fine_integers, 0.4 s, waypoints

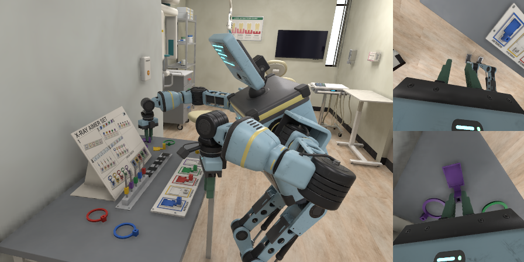R 597 -442 26, 0 0 -100, -80 -60 0, 15. L 379 380 173, 1 0 -100, 0 -100 0, 32. Base. Camera 512 1057 605, -13 -93 -33, -99 12 3
59667,-44248,2563,-28083,14050,80,1514,37900,38034,17334,-31377,69,-80,3220,0,0,0

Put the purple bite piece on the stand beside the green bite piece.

57044,-41012,6862,-28435,13317,64,0,37909,38118,17317,-31377,68,-80,3219,9,26,-2
